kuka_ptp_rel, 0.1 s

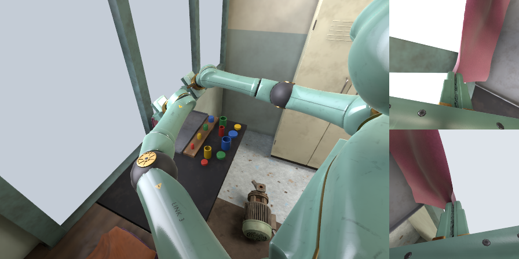R joints 82 25 -60 54 58 -53 -61, 817 -251 926, 80 7 -60, 58 21 79, 2. L joints 92 -8 -86 49 51 -78 16, 740 -43 924, 79 7 -61, -58 -22 -78, 2. Torso joints 245. Base. Camera 169 254 1377, 57 -50 -65, -69 -73 -4

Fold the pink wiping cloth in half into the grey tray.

R: GRIP(2.5)
L: GRIP(1.0)
